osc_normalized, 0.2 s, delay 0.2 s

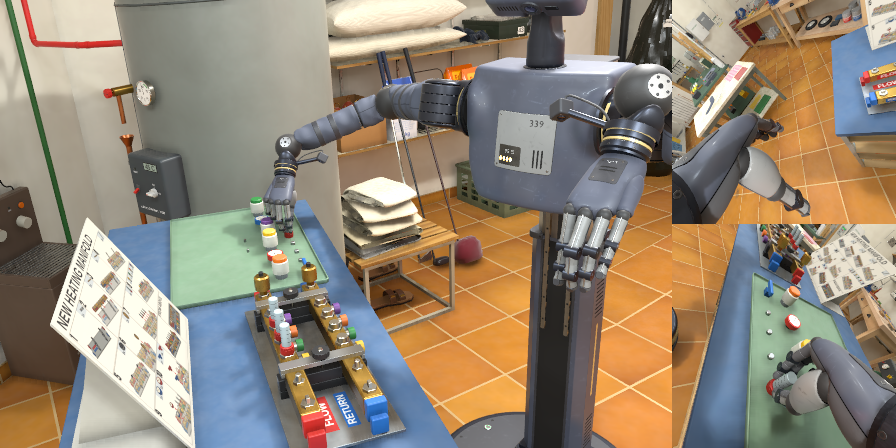R 215 -638 35, 4 2 -100, 86 51 5, 9, tips 14 34 124, 24 57 126, 6 58 125, -10 40 63, -21 40 57. L 500 300 307, 0 0 -100, -100 0 0, 96, tips 15 12 123, 21 -106 124, 4 -106 125, -13 -107 122, -28 -104 102. Base. Camera 1231 609 682, -64 -67 -38, -70 71 -8

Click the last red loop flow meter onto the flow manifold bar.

[0.078, 0.073, 0.188, -0.001, 0.000, -0.029, 1.00, 0.000, 0.000, 0.000, 0.000, 0.000, 0.000, 0.000, 0.000, 0.000, 0.000, -0.001, -0.011, -0.002, 0.000, -0.010, 0.000, 0.000, 0.000, 0.000, 0.000, 0.000, -1.00, 0.000, 0.000, 0.000, 0.000, 0.000, 0.000, 0.000, 0.000, 0.000, 0.000, 0.000, 0.000, 0.000, 0.000, 0.000, 0.000, 0.000, 0.000]
